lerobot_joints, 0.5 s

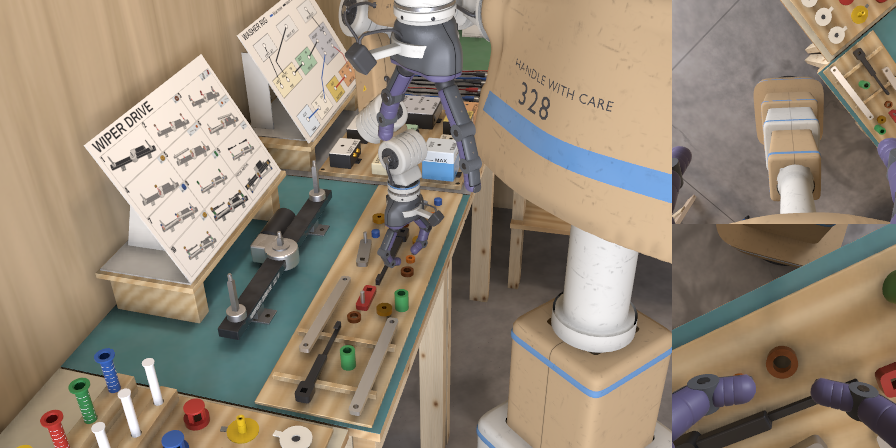R joints -7 76 -63 122 -26 -43 91, 76 -393 34, 0 0 -100, 98 19 0, 34, tips 0 -26 130, 0 24 131. L joints 152 -12 -125 78 -50 69 -84, 346 21 526, 0 0 -100, 0 -100 0, 126, tips 0 75 146, 0 -74 147. Torso joints 720. Base. Camera 802 607 915, -42 -73 -54, -84 54 -7
{"right_j1.pos": -7.2, "right_j2.pos": 75.8, "right_j3.pos": -63.4, "right_j4.pos": 121.6, "right_j5.pos": -25.9, "right_j6.pos": -43.5, "right_j7.pos": 90.6, "right_grip.pos": 27, "right_thumb_x.pos": 0.0, "right_thumb_y.pos": -25.8, "right_thumb_z.pos": 130.4, "right_index_x.pos": 0.0, "right_index_y.pos": 24.5, "right_index_z.pos": 130.7, "left_j1.pos": 152.2, "left_j2.pos": -12.3, "left_j3.pos": -125.5, "left_j4.pos": 77.8, "left_j5.pos": -49.5, "left_j6.pos": 69.1, "left_j7.pos": -83.7, "left_grip.pos": 100, "left_thumb_x.pos": 0.0, "left_thumb_y.pos": 74.6, "left_thumb_z.pos": 146.0, "left_index_x.pos": 0.0, "left_index_y.pos": -74.0, "left_index_z.pos": 146.6, "t1.pos": 719.9, "forward.pos": 0.0, "left.pos": 0.0, "turn_left.pos": 0.0}

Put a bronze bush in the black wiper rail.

{"right_j1.pos": -8.0, "right_j2.pos": 71.2, "right_j3.pos": -64.1, "right_j4.pos": 114.9, "right_j5.pos": -22.5, "right_j6.pos": -42.0, "right_j7.pos": 85.9, "right_grip.pos": 27, "right_thumb_x.pos": 0.0, "right_thumb_y.pos": -25.7, "right_thumb_z.pos": 130.4, "right_index_x.pos": 0.0, "right_index_y.pos": 24.9, "right_index_z.pos": 130.3, "left_j1.pos": 152.2, "left_j2.pos": -12.3, "left_j3.pos": -125.5, "left_j4.pos": 77.8, "left_j5.pos": -49.5, "left_j6.pos": 69.1, "left_j7.pos": -83.7, "left_grip.pos": 100, "left_thumb_x.pos": 0.0, "left_thumb_y.pos": 74.6, "left_thumb_z.pos": 146.0, "left_index_x.pos": 0.0, "left_index_y.pos": -74.0, "left_index_z.pos": 146.6, "t1.pos": 719.9, "forward.pos": 0.1, "left.pos": 0.0, "turn_left.pos": 0.0}
